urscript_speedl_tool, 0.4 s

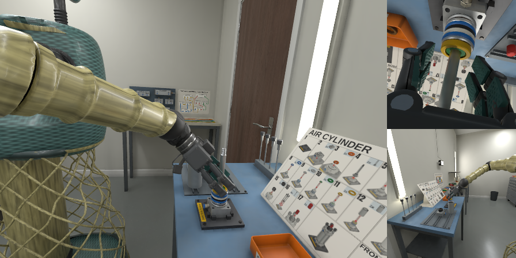R 102 265 478, 71 71 0, 0 0 100, 62. Base. Camera 376, 1 22 97, 100 -6 0

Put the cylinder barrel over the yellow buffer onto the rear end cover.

speedl(in_tool([-0.015, -0.002, -0.119, 0.00, 0.00, 0.00]), a=5)
rq_move(115)
set_base([0.000, 0.000, 0.000])
